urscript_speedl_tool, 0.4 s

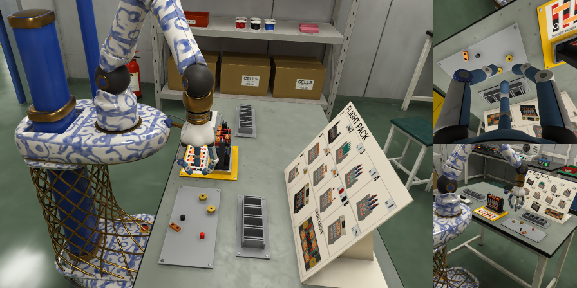R -31 535 735, 0 100 1, 84 -1 54, 30, tips 0 -23 146, 20 11 147, -20 11 147. Base. Camera 658, 2 53 85, 100 -4 0

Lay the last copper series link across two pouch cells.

speedl(in_tool([-0.104, -0.165, 0.106, 0.01, -0.01, -0.60]), a=5)
rq_move(201)
set_thumb([0.000, 0.000, 0.000])
set_index([0.000, 0.000, 0.000])
set_middle([0.000, 0.000, 0.000])
set_base([0.000, 0.000, 0.000])
